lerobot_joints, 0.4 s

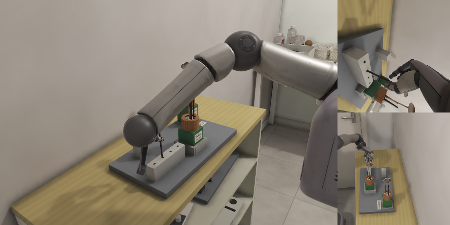R joints 118 -17 51 74 86 99 -115, 505 39 145, -8 -81 -59, 100 -10 -1, 4, tips 13 28 104, 13 51 106, 5 37 62, -8 34 55. Torso joints 773. Base. Camera 40 543 548, 58 -69 -43, -78 -62 -5
{"j1.pos": 118.0, "j2.pos": -17.5, "j3.pos": 51.5, "j4.pos": 74.1, "j5.pos": 85.9, "j6.pos": 98.8, "j7.pos": -114.5, "grip.pos": 5, "thumb_x.pos": 13.1, "thumb_y.pos": 27.8, "thumb_z.pos": 104.5, "index_x.pos": 12.9, "index_y.pos": 51.4, "index_z.pos": 105.9, "middle_x.pos": 5.4, "middle_y.pos": 36.9, "middle_z.pos": 61.9, "ring_x.pos": -8.4, "ring_y.pos": 33.8, "ring_z.pos": 55.3, "t1.pos": 773.0, "forward.pos": 0.0, "left.pos": 0.0, "turn_left.pos": 0.0}

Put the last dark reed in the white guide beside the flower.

{"j1.pos": 118.2, "j2.pos": -17.0, "j3.pos": 51.4, "j4.pos": 75.1, "j5.pos": 85.9, "j6.pos": 98.7, "j7.pos": -114.1, "grip.pos": 5, "thumb_x.pos": 13.1, "thumb_y.pos": 27.8, "thumb_z.pos": 104.5, "index_x.pos": 13.0, "index_y.pos": 50.8, "index_z.pos": 105.9, "middle_x.pos": 5.4, "middle_y.pos": 36.9, "middle_z.pos": 61.2, "ring_x.pos": -8.3, "ring_y.pos": 33.8, "ring_z.pos": 55.4, "t1.pos": 773.0, "forward.pos": -0.2, "left.pos": -0.1, "turn_left.pos": 0.0}
